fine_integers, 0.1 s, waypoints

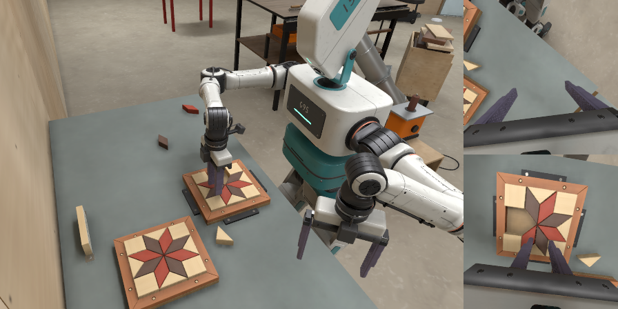R 453 19 919, 1 0 -100, -6 100 -1, 41. L 330 440 1028, 0 0 -100, -77 64 0, 128. Base. Camera 726 740 1657, -32 -72 -62, -92 38 4
45264,1866,91877,-902,31325,-80,4101,32998,44021,102765,13250,-28451,-54,12800,0,0,0

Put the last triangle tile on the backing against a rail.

44976,984,93687,-810,31389,-27,8101,32993,43980,102858,13167,-28489,2,12800,-1,-1,7
